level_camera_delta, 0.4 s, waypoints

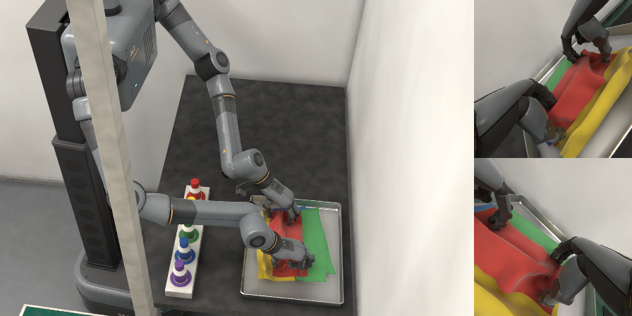R 191 1462 927, 6 100 0, 100 -6 7, 69, tips 17 4 123, 27 89 125, 6 90 125, -13 41 67. L 168 1463 1095, 5 100 -3, -93 6 37, 48, tips 17 -14 124, 26 -79 125, 6 -79 125, -13 -40 67. Base. Camera 1492, 2 74 68, 100 -2 0

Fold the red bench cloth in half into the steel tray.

R500500500500500500501t500501500i500500501m500500500r500500500 L506500501499500501524t500513500i501487500m500488500r500501500
